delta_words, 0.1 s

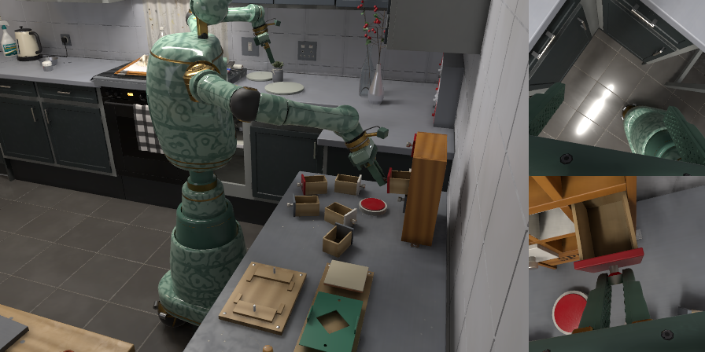R 335 629 1184, 54 82 -20, -33 0 -94, 14. L 23 480 2138, 34 94 1, 6 -1 -100, 110. Base. Camera 807, -1 46 89, 100 2 0

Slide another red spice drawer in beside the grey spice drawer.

R right 26 up 6 near 9 tipaway 1 tipleft 3 close 14 L right 0 tipaway 0 B500500500
